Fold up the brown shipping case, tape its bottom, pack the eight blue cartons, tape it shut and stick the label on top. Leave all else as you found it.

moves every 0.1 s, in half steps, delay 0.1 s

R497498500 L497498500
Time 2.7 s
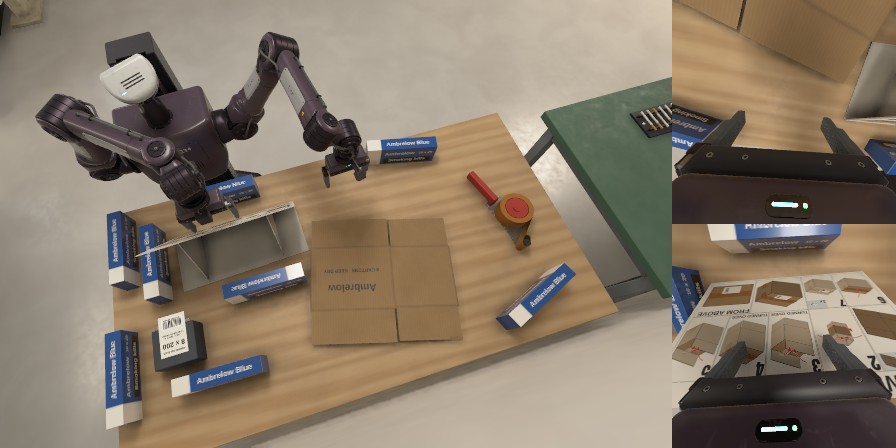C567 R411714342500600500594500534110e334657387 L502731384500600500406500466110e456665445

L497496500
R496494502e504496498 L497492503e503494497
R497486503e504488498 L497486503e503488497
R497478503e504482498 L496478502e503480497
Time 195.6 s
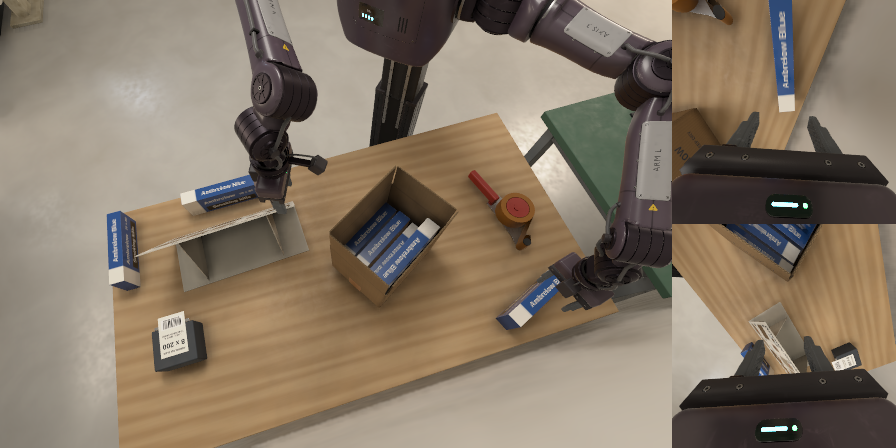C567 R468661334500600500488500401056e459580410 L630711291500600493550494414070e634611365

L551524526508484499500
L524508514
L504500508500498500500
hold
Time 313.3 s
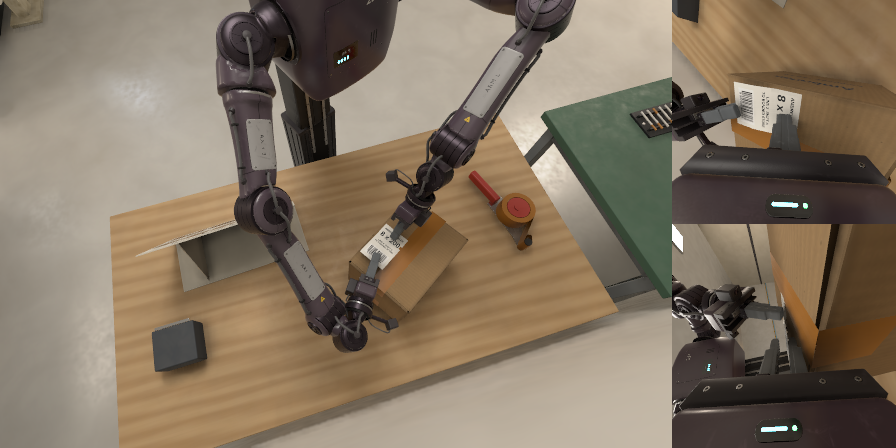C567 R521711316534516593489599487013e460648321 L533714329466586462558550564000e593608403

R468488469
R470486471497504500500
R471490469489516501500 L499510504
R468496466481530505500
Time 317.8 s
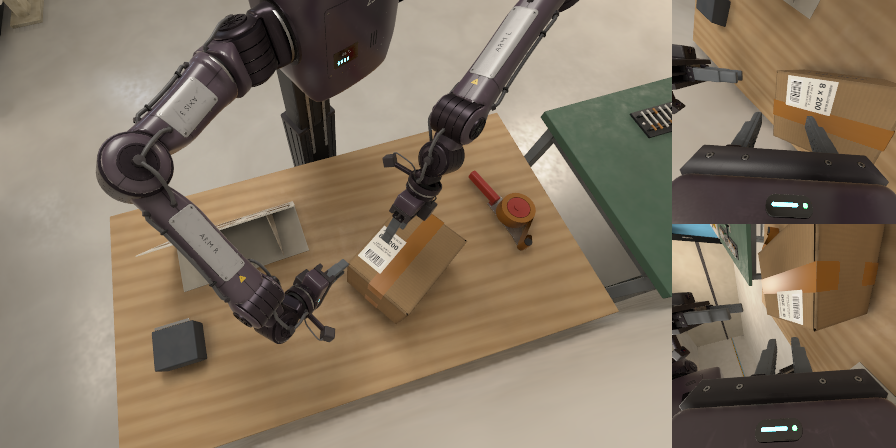C567 R498690305559550563466586463027e419604320 L529682321467587464559549565070e591592405

R470488537502498501538
R488496518
hold
hold
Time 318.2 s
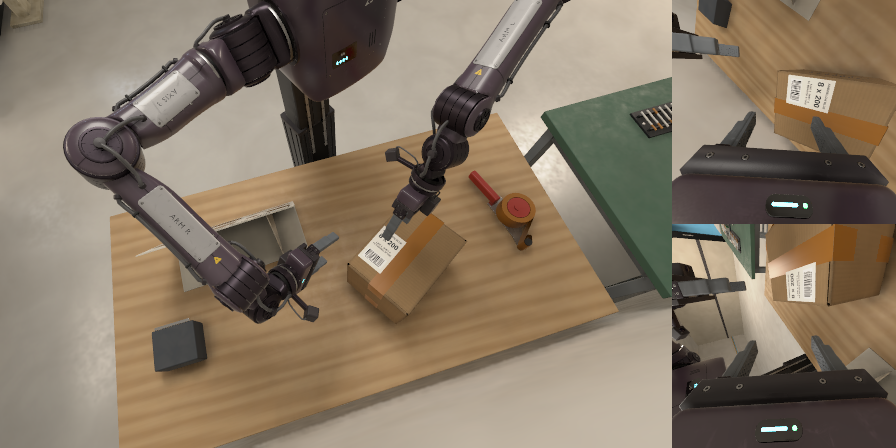C567 R491685313559550563466586463080e409606326 L529680322468587464559549565080e592590406

hold
hold
R496498505
R495498503 L497498503
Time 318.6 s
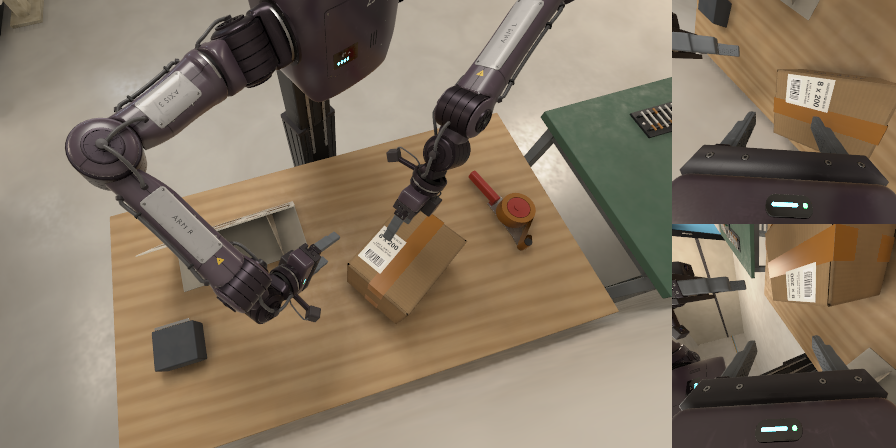C567 R492685313559550564466586463080e410606326 L530680322467587464559549565080e592590406

R496498505
R499498504
hold
L501498506
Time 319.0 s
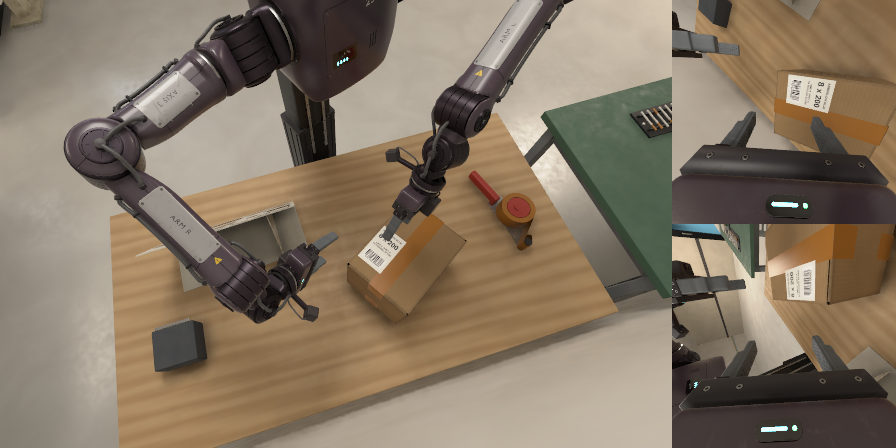C567 R491685313559550563466586463080e409606326 L529680322467587464559549565080e592590406

hold
hold
hold
hold
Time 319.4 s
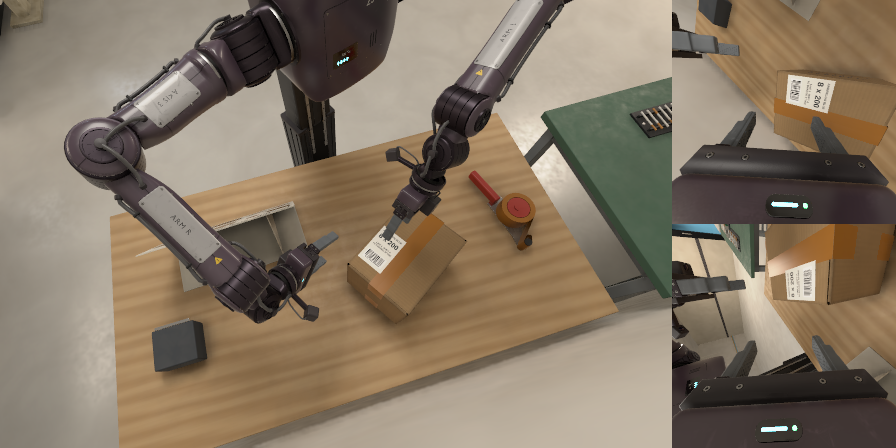C567 R491685313559550563466586463080e409606326 L529680322467587464559549565080e592590406

hold
hold
hold
hold
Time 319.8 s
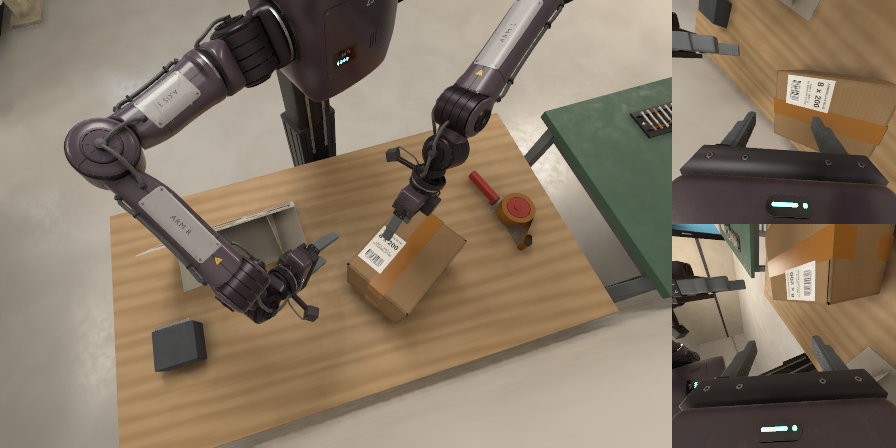C567 R491685313559550563466586463080e409606326 L529680322467587464559549565080e592590406

hold
hold
hold
hold
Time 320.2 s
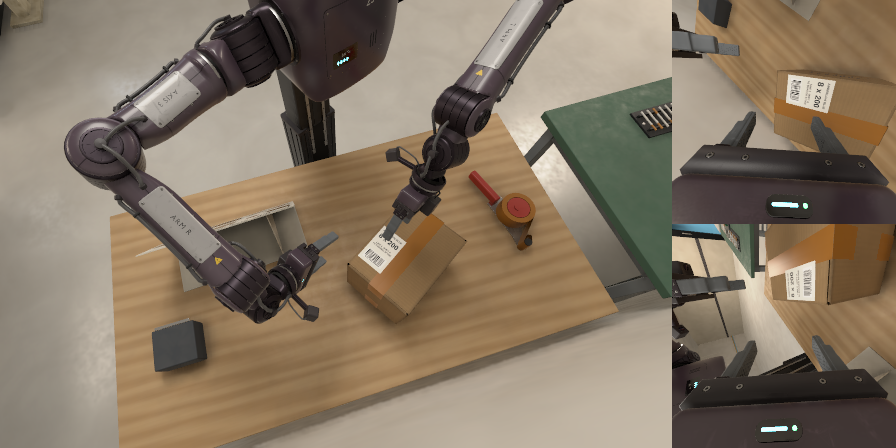C567 R491685313559550563466586463080e409606326 L529680322467587464559549565080e592590406

done
